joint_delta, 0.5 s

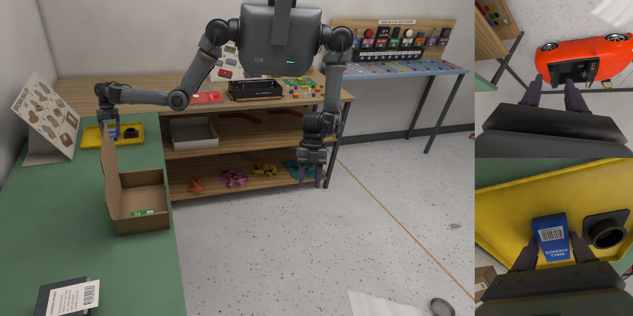R joints 10 25 89 71 22 -102 -130, 117 -758 842, 24 8 -97, -33 94 0, 63. L joints 16 4 -18 105 -17 -94 34, 559 127 971, 46 3 -89, 1 100 3, 44. Torso joints 485. Base. Camera 1406 -97 1632, -83 -2 -56, -6 100 5

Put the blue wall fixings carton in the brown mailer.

R500499500502500500500495 B500500500
